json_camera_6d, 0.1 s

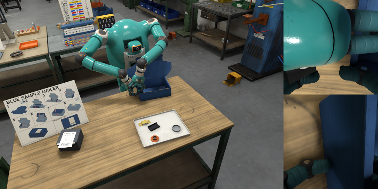R -25 -4 1524, 50 60 62, 84 -51 -18, 10, tips 0 -9 129, 12 18 132, -12 18 132. L -47 -19 1437, -21 81 54, 96 6 28, 26, tips 0 20 125, 12 -24 131, -12 -23 130. Base. Camera 1739, -7 -80 -59
{"right": {"position": [-0.025, -0.004, 1.524], "rotation": [-0.202, -0.615, 0.762, 0.843, -0.505, -0.184], "gripper": 0.010, "thumb": [0.000, -0.009, 0.129], "index": [0.012, 0.018, 0.132], "middle": [-0.012, 0.018, 0.132]}, "left": {"position": [-0.047, -0.019, 1.437], "rotation": [-0.199, -0.580, 0.790, 0.957, 0.056, 0.283], "gripper": 0.026, "thumb": [0.000, 0.020, 0.125], "index": [0.012, -0.024, 0.131], "middle": [-0.012, -0.023, 0.130]}, "base": [0.000, 0.000, 0.000]}

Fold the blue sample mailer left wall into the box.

{"right": {"position": [-0.024, -0.005, 1.523], "rotation": [-0.208, -0.621, 0.756, 0.842, -0.507, -0.185], "gripper": 0.000, "thumb": [0.000, -0.005, 0.126], "index": [0.012, 0.013, 0.129], "middle": [-0.012, 0.015, 0.129]}, "left": {"position": [-0.044, -0.008, 1.446], "rotation": [-0.194, -0.583, 0.789, 0.958, 0.063, 0.281], "gripper": 0.031, "thumb": [0.000, 0.026, 0.131], "index": [0.012, -0.022, 0.131], "middle": [-0.012, -0.023, 0.130]}, "base": [0.000, 0.000, 0.000]}
